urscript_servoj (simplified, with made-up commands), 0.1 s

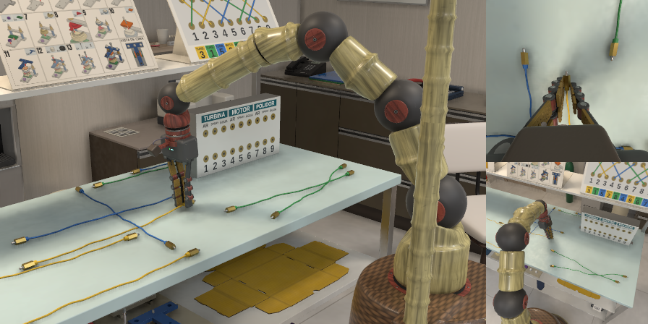R joints -16 24 18 78 -6 62 112, 659 156 850, 0 -10 -99, -100 5 0, 13. Torso joints 26. Base. Camera -499 1280 1467, 62 -73 -30, -76 -65 0
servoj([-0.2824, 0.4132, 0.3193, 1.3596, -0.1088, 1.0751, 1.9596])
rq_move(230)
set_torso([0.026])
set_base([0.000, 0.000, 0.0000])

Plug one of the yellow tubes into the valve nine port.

servoj([-0.2425, 0.3845, 0.3119, 1.3724, -0.1119, 1.0883, 1.8409])
rq_move(255)
set_base([0.000, 0.000, -0.0002])
